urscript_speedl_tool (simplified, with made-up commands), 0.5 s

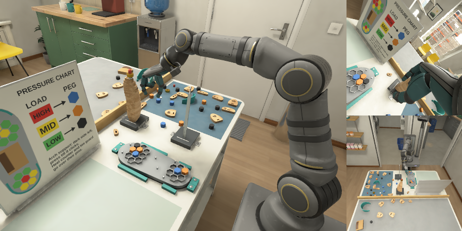R -50 366 641, 0 100 0, -95 0 31, 21, tips 13 16 104, 13 62 105, 6 37 62. Base. Camera 596, 4 58 82, 100 -7 0

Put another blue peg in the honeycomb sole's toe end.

speedl(in_tool([-0.009, -0.002, -0.008, 0.00, 0.00, 0.01]), a=5)
rq_move(188)
set_thumb([0.000, 0.000, 0.000])
set_index([0.000, 0.000, 0.000])
set_middle([0.000, 0.000, 0.000])
set_base([0.000, 0.000, 0.000])
